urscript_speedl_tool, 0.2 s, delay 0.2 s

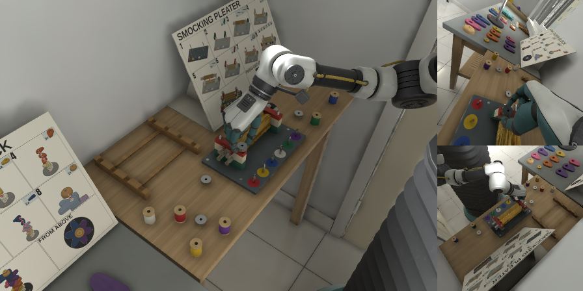R 82 692 686, 0 100 0, -79 0 -61, 16, tips 14 25 124, 15 66 125, 7 45 70, -10 41 62, -21 40 56. Base. Camera 789, 2 71 70, 100 -3 0

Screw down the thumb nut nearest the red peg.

speedl(in_tool([0.000, 0.000, 0.000, 0.00, 0.00, 0.00]), a=5)
rq_move(234)
set_thumb([-0.043, 0.033, -0.002])
set_index([0.043, -0.029, -0.002])
set_middle([0.000, 0.000, 0.000])
set_ring([0.000, 0.000, 0.000])
set_little([0.000, 0.000, 0.000])
set_base([0.000, 0.000, 0.00])
